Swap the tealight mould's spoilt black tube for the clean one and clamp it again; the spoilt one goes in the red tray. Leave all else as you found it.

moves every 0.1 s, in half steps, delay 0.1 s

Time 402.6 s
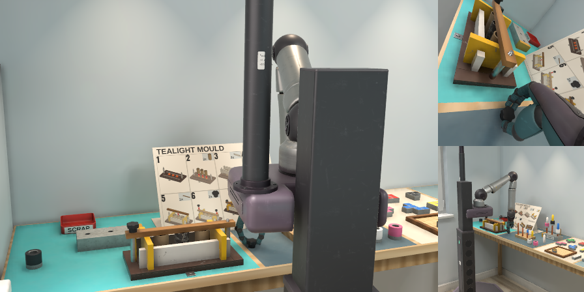C511 R527639587500600500403500526026t515526625i524568626m506568625r490543556l478542551e551499587

Rt500495500i500505500m500506500r500500503l500498503
Ri500502500m500502500r500499503l500499503
Rt500499500r500498507l501498505
Rr500499503l501499503
Rr500500502
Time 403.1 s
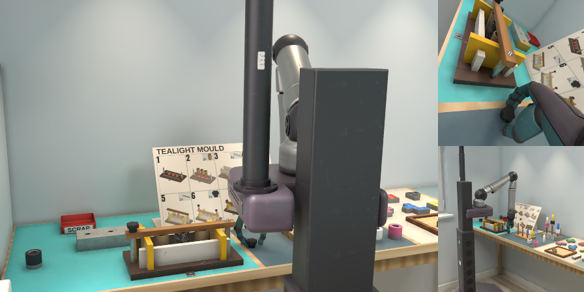C511 R527639587500600500403500526035t514522625i524572626m506572626r490541561l478540555e551500587

Rr500500502l500500502
hold
Rr500500502
Rr500500502l501500502
Rr500500502
R501486497t501496500i500504500m500504500
R502460499500502500500r500499501
R499428498500506500500
R497398499500510500500t500499500e492400433
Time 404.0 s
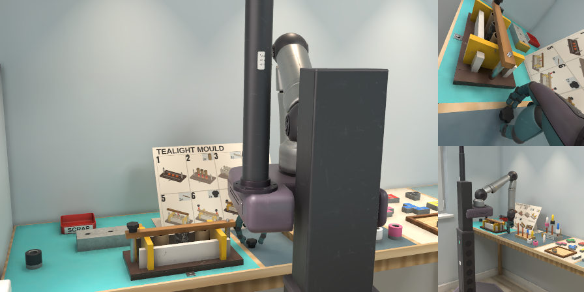C511 R527637587500600500403500526040t515519625i524575626m506575626r490541566l479540559e551498586

R486378492500514500500
R471370485500516500500
R445378473500518500500
R420398463500520500500
R395426453500520500500
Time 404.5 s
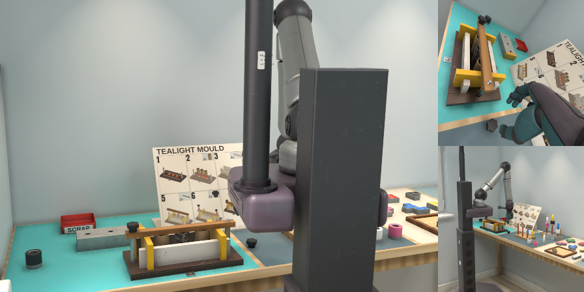C511 R523613585500600500406500535042t515518625i524576626m506576626r490540566l479540559e549475568

R380454446498518501500
R372476441498516501500
R371490439500516500500
R371496439500516500500
R371498439500516500500
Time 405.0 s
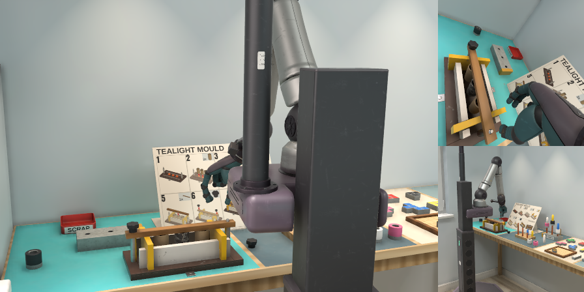C511 R499603575500600499412501547042t515518625i524576626m506576626r490540566l479540559e536465552

R369498440501516502500
R369498440501516502500
R369498440501516502500
R369498440500516500500e404516390
R371500439500516500500
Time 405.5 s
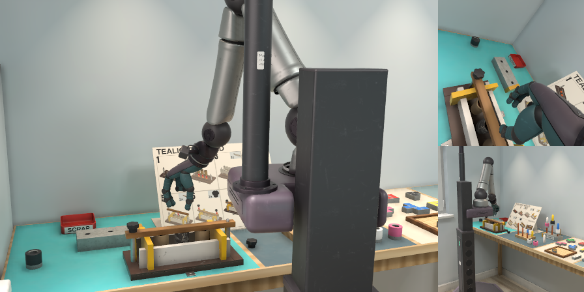C511 R469603561500600499418501557042t515518625i524576626m506576626r490540566l479540559e511467533

R378502441500514500500
R396504449501512502500
R420510461501510502500
R448510474
R474508486
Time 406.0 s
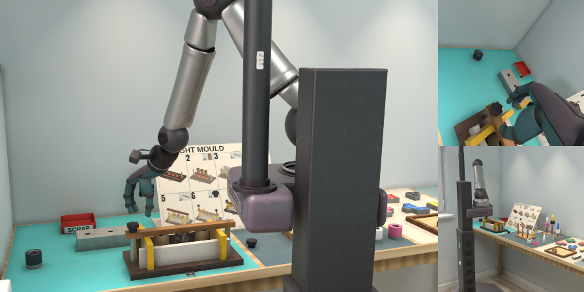C511 R448604551501600499423501564042t515518625i524576626m506576626r490540566l479540559e499472515

hold
hold
hold
hold
Re501500508
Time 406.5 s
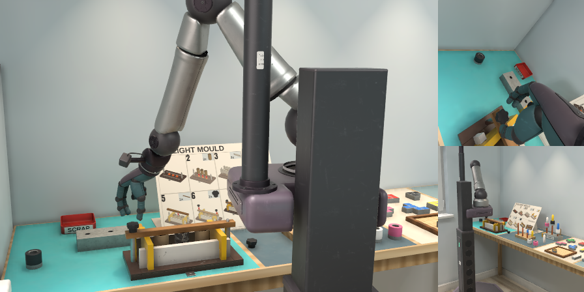C511 R444605550500600499424500565042t515518625i524576626m506576626r490540566l479540559e496474511

Re506498521
Re509496535
Re512494545
Re512496551
Re514496555
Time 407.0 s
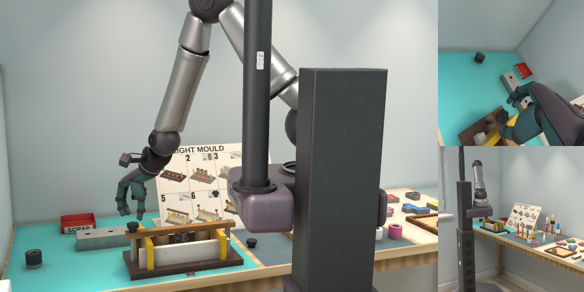C511 R445606550500600499424500565042t515518625i524576626m506576626r490540566l479540559e498473516

Re515498558
Re519500563
Re520504567
R503498501500516500500e510506545
R501498502501546502500e492508507
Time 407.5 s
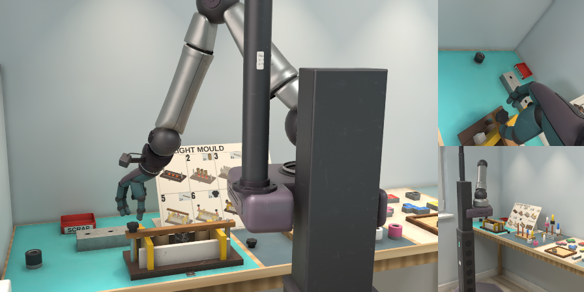C511 R444606550500600500424500565042t515518625i524576626m506576626r490540566l479540559e501472528

R500498500503576501500e474514482
R501500497502600499500
R506500498499614498500
R508502497499620498500
R508504497499616498500
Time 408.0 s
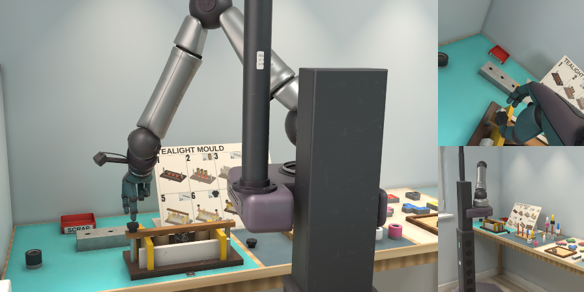C511 R444605551499600501474499597042t515518625i524576626m506576626r490540566l479540559e497475528

R505518496499584498500
R505534496
R504540499
R504536499t500506500i500493500m500494500
R503524501
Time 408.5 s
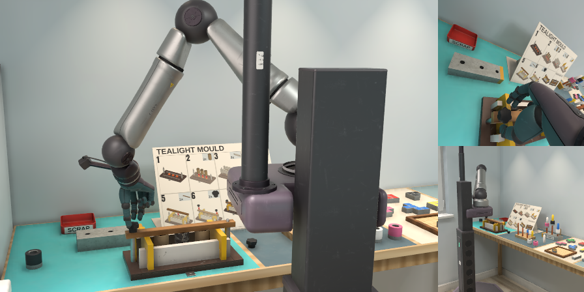C511 R445611550500600500519500598042t515518625i524575626m506576626r490540566l479540559e489484528

Rt500506500i500493500m500494500
Rt500505500i500493500m500494500
Rt500505500i500493500m500494500
Rt499500500i500498500m500494500
Rt500506498i499495498m500497498
Rt501518495i499490497m500493497r500501498l500500498
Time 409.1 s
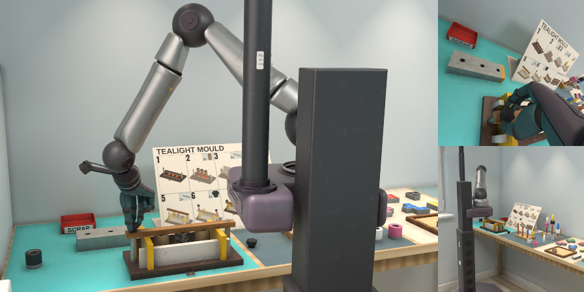C511 R445613551500600500519500598026t515525625i524566626m506566626r490540566l479540559e487486529

Rt503528491i498485495m499489495r500500497
R501498497t503529490i498484495m499487495r500500497l501500497
R501498497501494502500t503529490i497483495r500500497
R500498500501458502500r500500497l501501498
R500496500501418502500i498483494r500500497l500500498e522470485
R500496500500394500500r500500497l500500498
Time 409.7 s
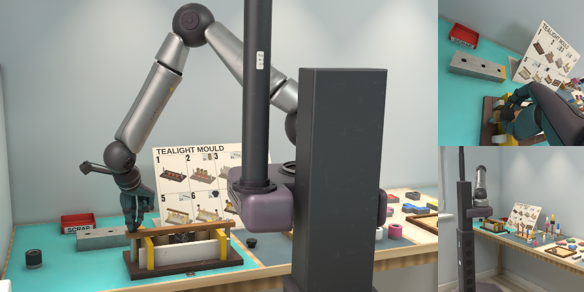C511 R445613550500600501514500599023t515527624i523565626m505565625r490540562l479540556e488485528

R499496498500390500500e527466481
R501498497499408498500t502517495i498492497m500493497
R503498497500442500500t501502500i499500500m500499500r500500501l500500501
R503498497500472500500t501498500i499502500m500502500
Rt501496500i500504500m500504500
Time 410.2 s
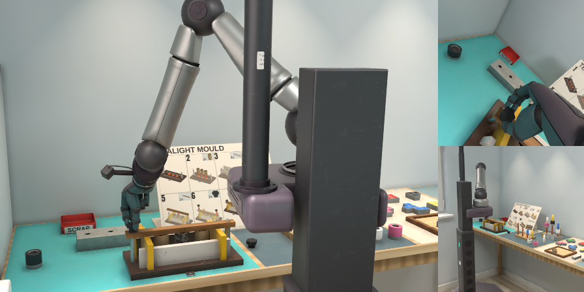C511 R444613551500600500449500586024t514526625i524565626m505566625r490540559l479540554e493479526

Rt500494500i500508500m500507500r500500502l501500501
Rm500506500l500500502
Rt500498500i500503500m501503500r500500502l500500503
Rt501501500r500500502
Rr500500502
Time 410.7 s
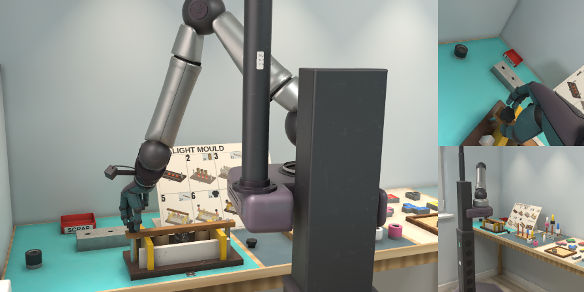C511 R444613550500600500446500584038t514520625i524574626m506573626r490540562l478540556e493479527

Rr500500502l500500501
Rr500500502l500500501
hold
Rr500500501
Rl501499501
hold
R500500506
R497500514
R503500525
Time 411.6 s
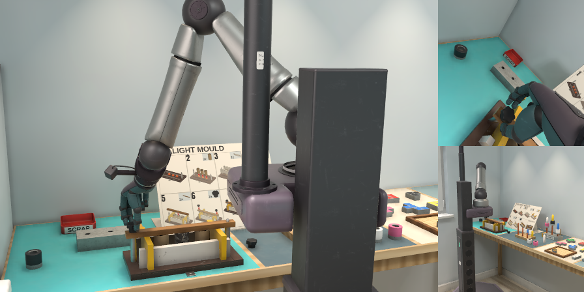C511 R444613551500600500446500584037t515521625i524573626m506573626r490540566l479539559e493479527

R509498531
R510498539
R501498544t498504499
R485498542t498507499
R470498534t500509499
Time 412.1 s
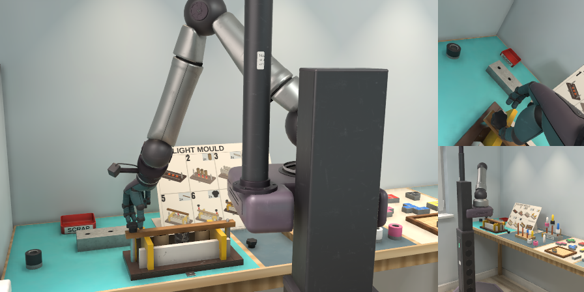C511 R445613557500600500446500584043t513514625i524573626m506573626r490540566l479539559e494479530

R458498513t503510499e483512487
R454496491t505509499
R465496468t506506499
R483498455t506501500
R505500451t505497501
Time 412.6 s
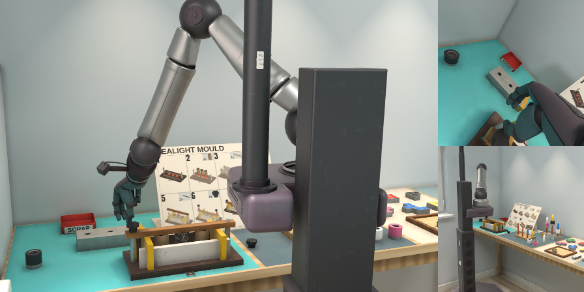C511 R437613558500600500446500584029t514529623i524573626m506573626r490540566l479539559e492481528

R523500458t504494502
R536500470t502491502
R544500486t498488503
R545500507t494487502
R541500523t491489501
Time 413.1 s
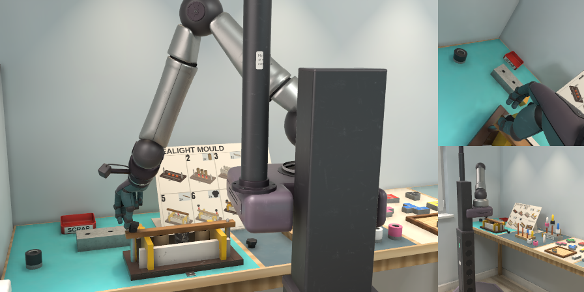C511 R442612552500600500446500584037t523521625i524573626m506573626r490540566l479539559e493479526

R525500538t489494500
R507500542t490501499
R485498540t493505499
R469498533t497507499
R460498513t500509500
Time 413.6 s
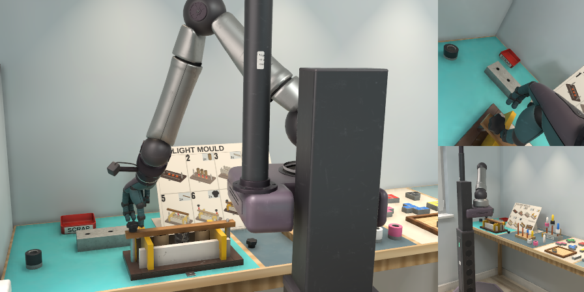C511 R444613559500600500446500584045t510513624i524573626m506573626r490540566l479539559e494479529

R457498492t504509500
R467498469t507509500
R483498453t510504500
R505500449t510499501
R523500453t508494502
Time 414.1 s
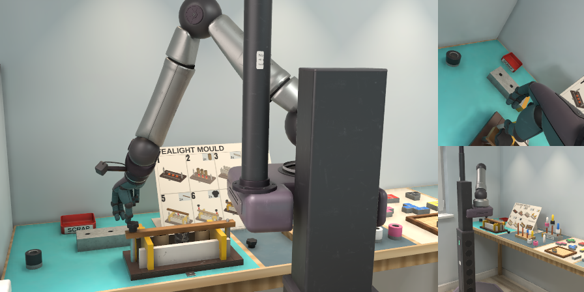C511 R437612557500600500446500584027t513531622i524573626m506573626r490540566l479539559e491481527

R538502469t504490502
R546500485t499487502
R545500507t495487502
R541500523t492489501
R525500538t490495500
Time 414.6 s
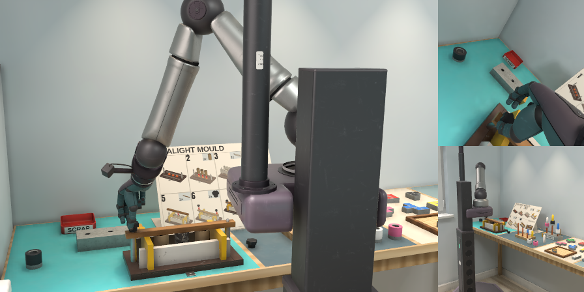C511 R443612552500600500446500584040t523518625i524573626m506573626r490540566l479539559e493479525

R507500542t491501499
R485498540t493505499
R469498533t496508499
R460498513t500509500
R456498491t503510500
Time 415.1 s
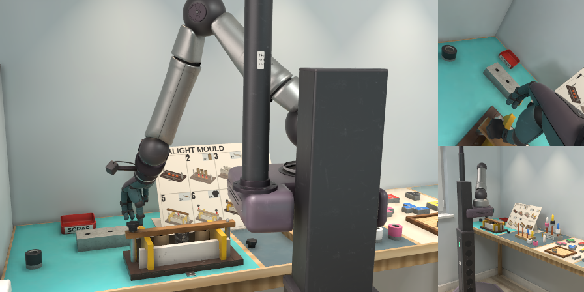C511 R442612560500600500446500584044t508514624i524573626m506573626r490540566l479539559e493479528

R467498469t507509500e486508473
R483498453t509505500
R505500449t509499501
R523500453t507494502
R538500469t504489502
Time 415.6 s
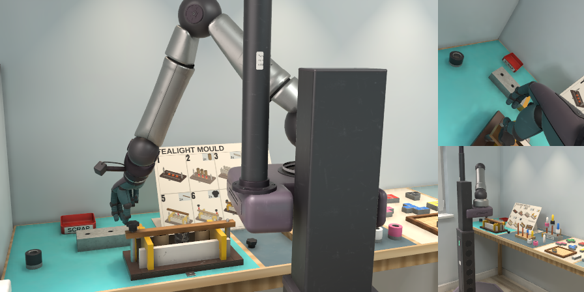C511 R437612555500600500446500584025t517533622i524573626m506573626r490540566l479539559e491480525

R546500485t500486502
R545500507t496487502
R541500523t492489501
R525500538t491495500
R507500542t491500500
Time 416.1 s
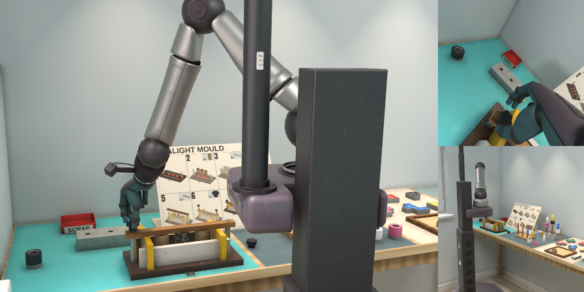C511 R444612554500600500446500584044t520514625i524573626m506573626r490540566l479539559e493478524

R485498540t493505500
R469498533t496508499
R460498513t499510499
R457498492t503511499
R465498468t507509500
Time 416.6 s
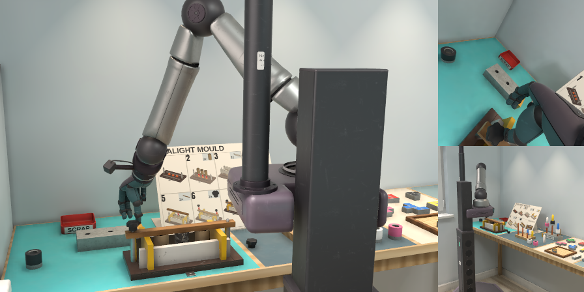C511 R440612561500600500446500584040t506517624i524573626m506573626r490540566l479539559e493480527

R480498452t509505501
R499500441t510499501
R520500437t508495502
R541502455t504491502
R556500477t500490502
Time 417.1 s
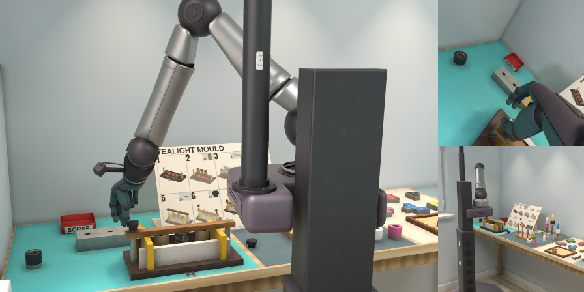C511 R438612552500600500446500584029t519529624i524573626m506573626r490540566l479539559e491480523

R547500495t498493501
Rt497497500
Rt497500500
hold
hold
R503498501500480500500
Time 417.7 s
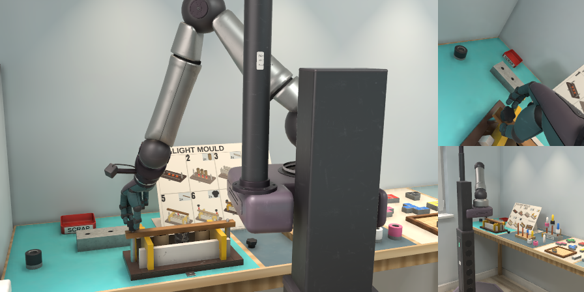C511 R444612550500600500446500584037t515521625i524573626m506573626r490540566l479539559e493478522

R502498499500462500500t500507500i500493500m500494500
R504498499500464500500
R504498499500478500500t500507500i500493500m500494500
Rt500502499i500495499
Rt500512497i499493498m500495498r500501499l500500499
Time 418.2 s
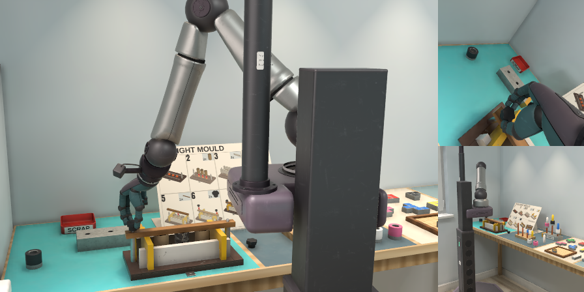C511 R445612550500600500432500573026t516526625i524567626m506568626r490540566l479539559e495477527

Rt501522493i498489497m499490496r500500497l500500497
R504498499500494500500t502530489i498485495m499487494
R502498499500468500500r500500497l501501497e520500554
R502496499500436500500t502529489i498484494m500487494r500500497
R502496499498410501500i498484495r500500497l501501498
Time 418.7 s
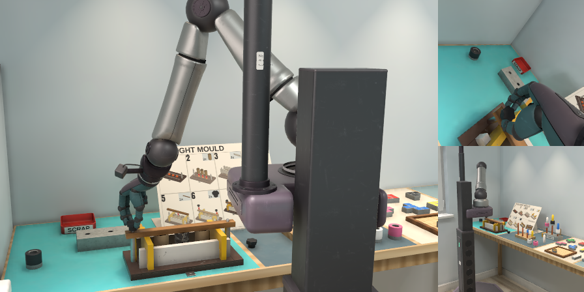C511 R445612550500600501428500570023t515528624i524566626m506567625r490540562l479539556e496477529

R502496499498394501500r500500497l500500498
R501494497498386501500
R501494497498380501500t503529489m499487495r500501497l500500498
R501494497501378502500
R502494499501378502500e629626672
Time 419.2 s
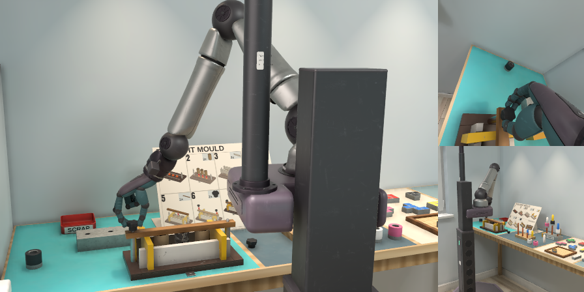C511 R444612550501600500400501505023t514528624i524566625m507567625r491540558l479540553e512482560

R503492501501378504500t505529489r499501499l500501499
R503492501499380503500
R501492504499380503500e530640574
R503494501498380501500t505529489r500502499l500501499
R503496501498398501500
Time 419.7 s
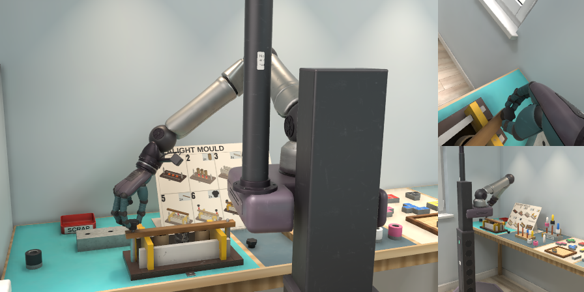C511 R444611550500600501432501427023t515528624i524566626m506567625r490541557l478541552e531509588

R503496497497434499500
hold
hold
hold
hold
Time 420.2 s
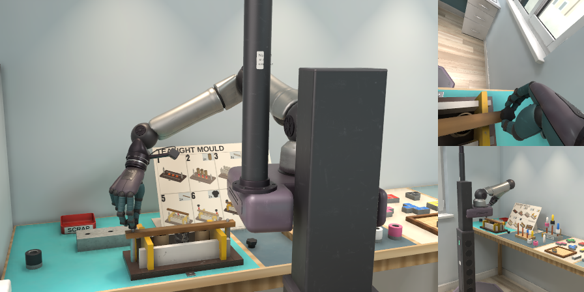C511 R444610550500600500472500404023t515528624i524566626m506567625r490543556l478542551e527519591

R494482500500508500500
R481466505500516500500
R452464514500532500500
R423476522500546500500
R400500528500558500500
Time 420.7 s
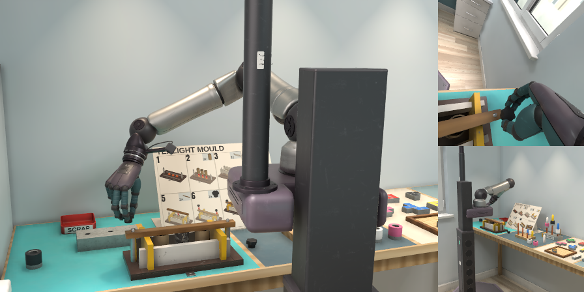C511 R440606552500600500461500408023t515528624i524566626m506567625r490543556l478542551e526517590

R393522529500566500500
R409554525501572502500
R430584519501574502500
R457606511501574502500
R475618507503570501500
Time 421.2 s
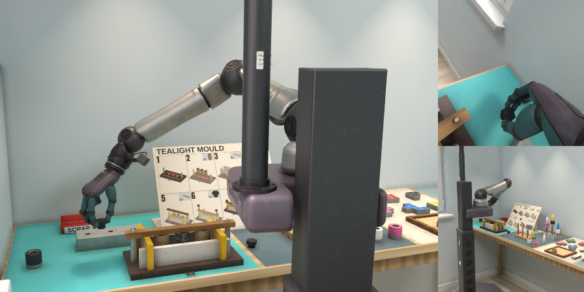C511 R421615557501600499423500436023t515528624i524566626m506567625r490543556l478542551e516517586

R491612503503560501500
R498598501503546501500
R504576499501528502500
R504554499501514502500t503522493i498488497m500490497
R504530499t501508498i499496499m500497499
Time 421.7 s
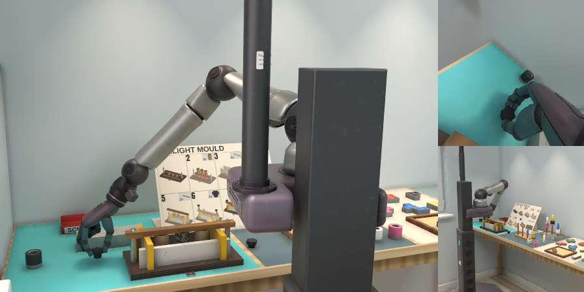C511 R418636558501600500406500467023t515528624i524566626m506567625r490543556l478542551e505521580

Rt500499500i500501500m500501500
Rt500497500i500503500m500503500
R502500499t500495500i500505500m500505500
Rt500495500m500505500r500498504l500498504
Rt500497500m500502500r500499504l500499503
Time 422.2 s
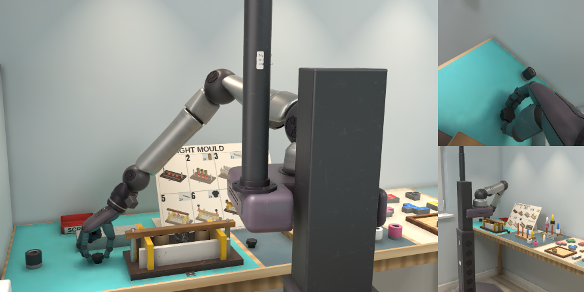C511 R418639558500600500405500468032t515523625i524571626m507571625r490543556l478542551e504523580

Rm500499500r500498507l501498505
Rl500500503
Rt500501500r500500503l500500503
Rr500500502l500500502
Ri500499500r500500502
hold
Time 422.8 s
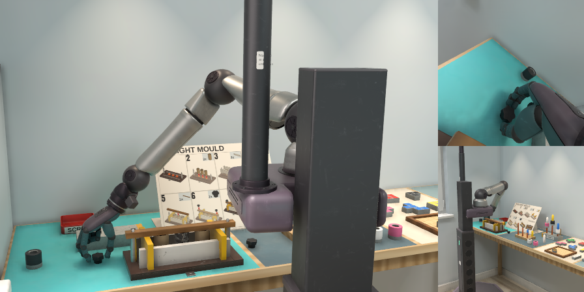C511 R418639558500600500405500468034t515522625i524572626m506571625r490540565l478540558e504524580

Rr500500501l501500501
Rr500500501
R503484497500504500500t500498500i500502500m500502500
R503460497500508500500l500499501
R506430498500522500500m500502500
R512404498500540500500
R527392499502558499500
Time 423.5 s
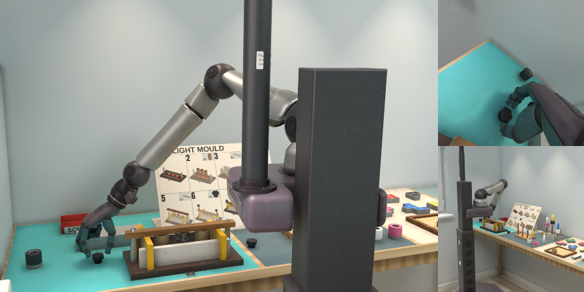C511 R418634558500600500404500472037t515521625i524573626m507573625r490540566l479539559e504518578

R542392499502570499500
R563404502502576499500
R582420508500578500500
R604440511501576502500
R622460513501576502500
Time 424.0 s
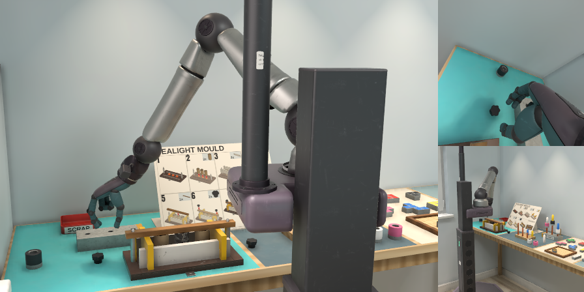C511 R427614558500600500402500518037t515521625i524573626m507573625r490540566l479539560e499486552

R636478512502574499500
R645490511501574497500
R648498509501572497500
R648500509501572497500
R644504509501570497500
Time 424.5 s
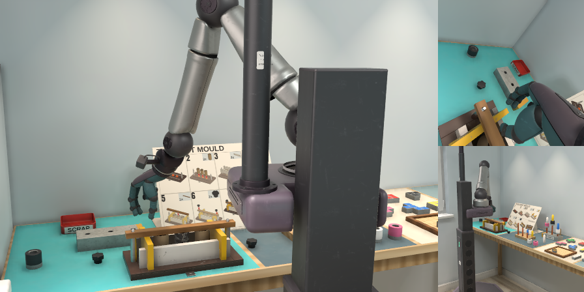C511 R454609561499600500425500566037t515521625i524573626m507573625r490540566l479539560e501473532

R638506509501566497500
R620510507499558498500
R593516504499546498500
R561516503499532498500
R532512501
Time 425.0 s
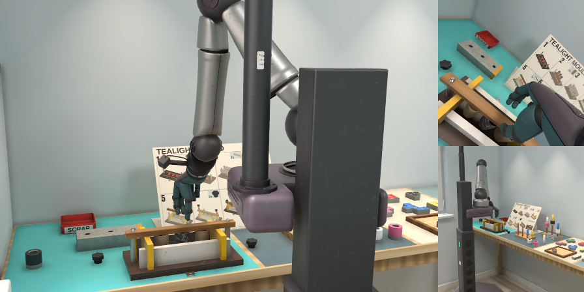C511 R481610563499600500463500593037t515521625i524573626m507573625r490540566l479539560e500472526

hold
hold
hold
hold
R500518500
R501536502
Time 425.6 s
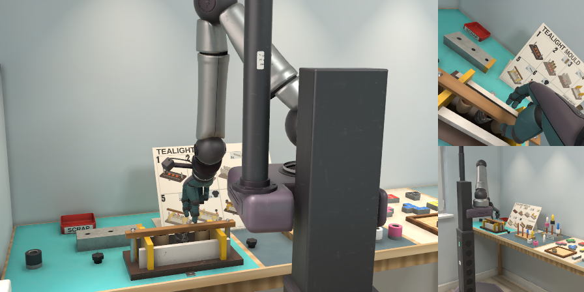C511 R483611563500600500468500595037t515521625i524573626m507573625r490540566l479539560e499473526

R501546502
R501542502
R502526499
hold
R503504497
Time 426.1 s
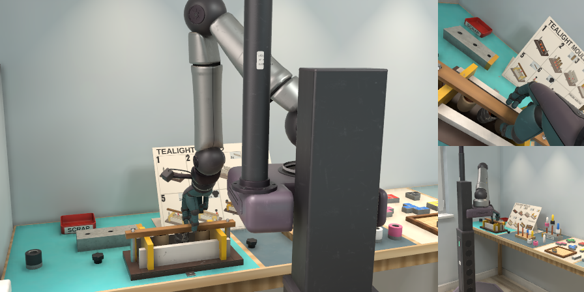C511 R483619564500600500468500595037t515521625i524573626m507573625r490540566l479539560e494480531

Rt500506500i500493500m500495500
hold
Rt500506500i500493500m500495500
R502498499t500505500i500493500m500495500
Rt500505500i500493500m500495500
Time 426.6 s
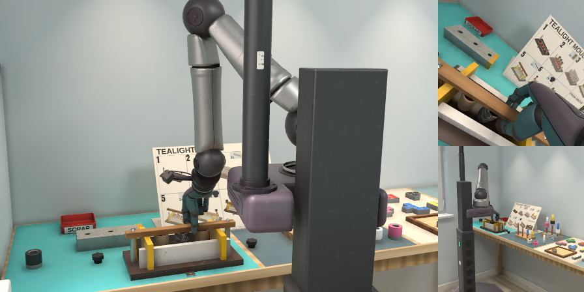C511 R483619563500600500468500595026t515526625i524566626m506569625r490540566l479539560e493480531

Rt500502500i500497499m500495500
Rt500500499m500495500
Rt500507498i499493498m500498499
Rt501518495i498488497m499494497r500500498l500501498
Rt502527491i498484495m499489495r500500497l501500497
R502498499501500502500t503529489i497483494m499488494l501501497
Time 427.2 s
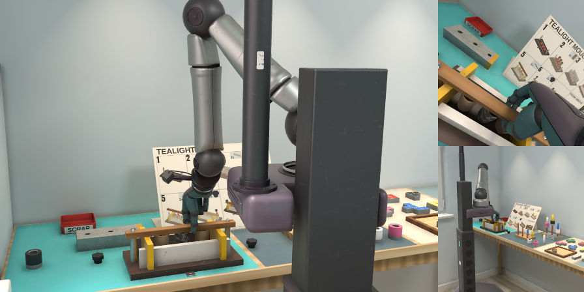C511 R483619564500600500468500595019t515528624i524563626m506563625r490540566l479539559e493480531

R502496499500500504500r500500497l501501497
R502492499500500506500t503528490r500500497
R504486499r500500497l500500498
R504482499500500504500r500500497l500500498
R502484499
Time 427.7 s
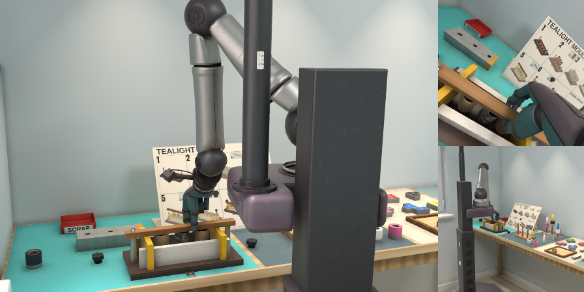C511 R483619564498600500468500595018t515529624i524562626m506563625r490540561l479540555e494480532

Rm500489495r500501497l500501498
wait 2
Rr499501499l500501499
hold
R504494499499500503500
R504488499498500507500r500501499
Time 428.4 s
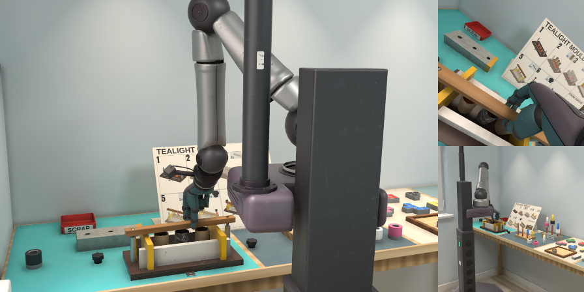C511 R483617564497600499468499595018t515529624i524562626m506563625r490542557l478542551e496478532

R504482500499500509500
R504480500
R504478499501500502500
R502476499
R501478497501500497500
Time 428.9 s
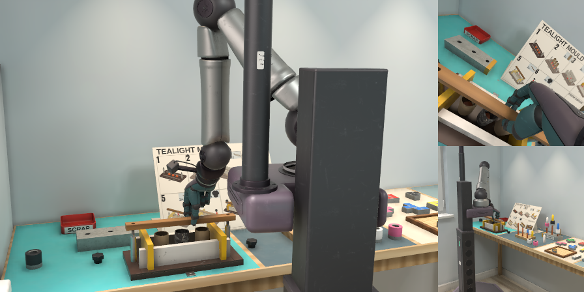C511 R483614564493600499468499595018t515529624i524562626m506563625r490543556l478542551e499475533

hold
hold
hold
hold
R509492518
